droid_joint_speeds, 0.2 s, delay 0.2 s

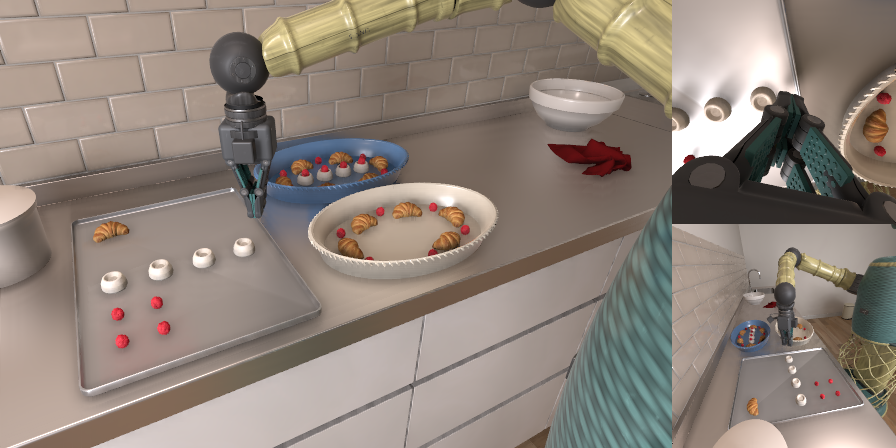R joints 114 18 66 95 112 74 108, 732 67 96, -2 -1 -100, -62 -78 2, 0. Torso joints 609. Base. Camera 107 366 475, 68 -51 -53, -60 -80 1

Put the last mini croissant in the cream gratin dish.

[-0.12, -0.42, -0.02, -0.74, 0.19, 0.09, 0.40, 0.77, 0.000, 0.000, 0.000, 0.00]
